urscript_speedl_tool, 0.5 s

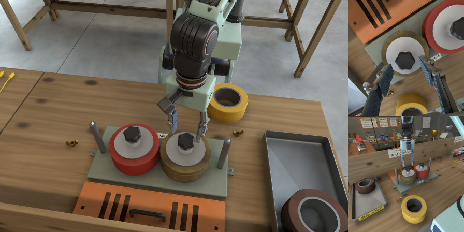R 37 531 385, 0 100 -1, -92 0 40, 62. Base. Camera 729, 1 77 63, 100 -1 0

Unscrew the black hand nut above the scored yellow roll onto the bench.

speedl(in_tool([-0.003, -0.003, 0.073, 0.00, 0.00, -0.02]), a=5)
rq_move(141)
set_base([0.000, 0.000, 0.000])
